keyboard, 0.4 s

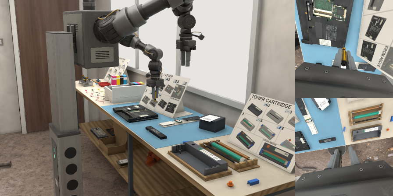R 194 216 1611, 0 100 0, 48 0 -88, 30. L 54 504 2092, 0 100 0, 92 0 38, 14. Base. Camera 1457, 0 24 97, 100 0 0

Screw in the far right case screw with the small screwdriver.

L> a3 s1 e49 x14
